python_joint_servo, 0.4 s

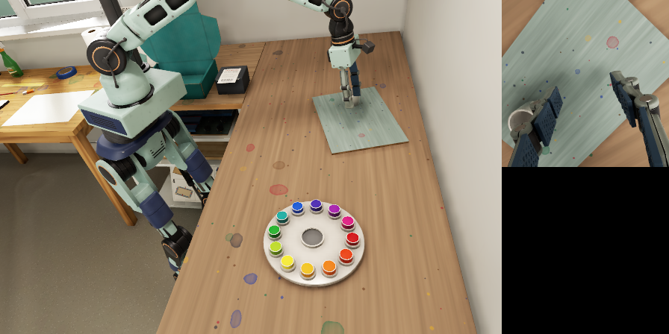R joints -35 61 2 60 -10 51 40, 605 385 115, 19 1 -98, 3 -100 0, 64. Torso joints 417. Base. Camera 928 -554 745, -49 56 -67, 83 52 -17
arm.servo_j([-0.612, 1.057, 0.041, 1.049, -0.181, 0.889, 0.705])
arm.gripper.move(0.064)
torso.move(0.417)
base.move(0.000, 0.000, 0.000)

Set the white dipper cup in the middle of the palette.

arm.servo_j([-0.751, 1.178, 0.036, 0.813, -0.187, 1.003, 0.784])
